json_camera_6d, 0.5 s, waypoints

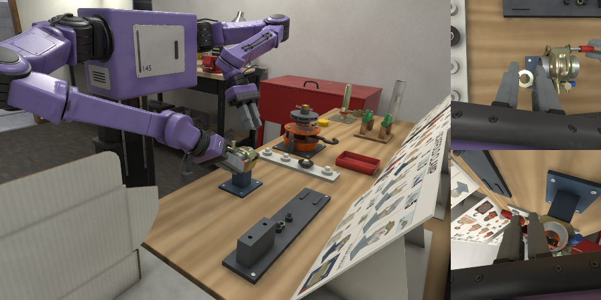R 30 46 800, 71 45 54, -68 25 69, 12. L 85 -78 914, 34 94 -8, -77 23 -60, 22. Base. Camera 460, 4 -92 -39
{"right": {"position": [0.030, 0.046, 0.800], "rotation": [-0.177, 0.858, -0.483, -0.679, 0.249, 0.690], "gripper": 0.012}, "left": {"position": [0.085, -0.078, 0.914], "rotation": [0.542, -0.262, -0.798, -0.770, 0.225, -0.597], "gripper": 0.022}, "base": [0.000, 0.000, 0.000]}

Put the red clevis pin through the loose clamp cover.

{"right": {"position": [0.039, 0.043, 0.810], "rotation": [-0.176, 0.857, -0.483, -0.679, 0.250, 0.690], "gripper": 0.000}, "left": {"position": [0.086, -0.078, 0.914], "rotation": [0.543, -0.262, -0.798, -0.770, 0.225, -0.597], "gripper": 0.000}, "base": [0.000, 0.000, 0.000]}
